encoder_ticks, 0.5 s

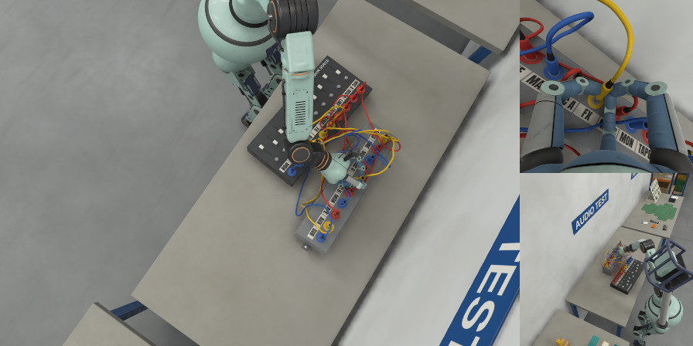R joints 46 42 92 94 52 -38, 574 -344 986, 84 21 -50, 21 -98 -4, 8, tips 0 -16 133, 11 6 131, 0 7 132. Torso joints 277. Base. Camera 433 -695 2143, -11 17 -98, 84 54 0
2568,2523,3094,3116,2642,1619,8,0,-16,133,11,6,131,0,7,132,277,0,0,2048

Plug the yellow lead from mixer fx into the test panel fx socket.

2561,2523,3071,3042,2601,1690,15,0,8,115,-14,-8,106,20,-12,103,277,0,0,2048
